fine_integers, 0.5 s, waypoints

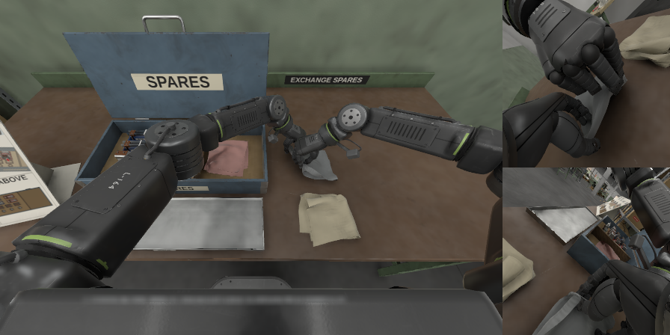R 480 -159 57, 0 0 -100, 1 100 0, 0, tips 11 27 104, 20 38 104, 5 41 106, -8 36 47, -18 35 43. L 558 -151 26, 0 0 -100, 0 100 0, 30, tips 13 -18 104, 20 -60 105, 5 -61 105, -8 -34 55, -18 -33 50. Base. Head 0 55. Camera 127 -2 546, 57 0 -82, 0 -100 0
47969,-15929,5717,-100,-31415,-5,0,1075,2708,10379,1972,3845,10424,547,4074,10634,-827,3595,4698,-1835,3516,4300,55817,-15101,2600,53,31408,16,2962,1257,-1815,10447,2027,-6008,10533,485,-6067,10548,-832,-3378,5542,-1783,-3315,5033,0,0,0,10,9609

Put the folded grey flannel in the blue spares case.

47967,-15930,5718,-95,-31416,20,34,1683,6214,8564,1433,2349,9540,237,2162,9291,-837,3538,4742,-1784,3438,4362,55886,-15117,2132,50,31394,23,2597,1257,-2115,10447,2027,-5708,10533,485,-5717,10548,-836,-3381,5529,-1742,-3290,4983,-4,-15,-1,3,9610
